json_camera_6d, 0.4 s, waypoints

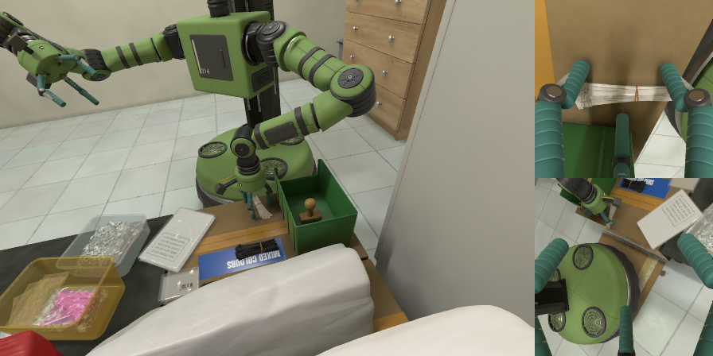R -444 -204 614, 77 63 10, -43 63 -65, 102. L -35 87 778, 10 78 62, -77 -34 54, 73. Camera 834, -10 -78 -62
{"right": {"position": [-0.444, -0.204, 0.614], "rotation": [0.476, -0.453, -0.754, -0.430, 0.628, -0.649], "gripper": 0.102}, "left": {"position": [-0.035, 0.087, 0.778], "rotation": [-0.634, 0.532, -0.561, -0.767, -0.340, 0.544], "gripper": 0.073}}

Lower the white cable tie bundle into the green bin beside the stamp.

{"right": {"position": [-0.444, -0.204, 0.614], "rotation": [0.476, -0.453, -0.754, -0.430, 0.628, -0.649], "gripper": 0.102}, "left": {"position": [-0.034, 0.099, 0.787], "rotation": [-0.634, 0.531, -0.562, -0.767, -0.340, 0.544], "gripper": 0.073}}
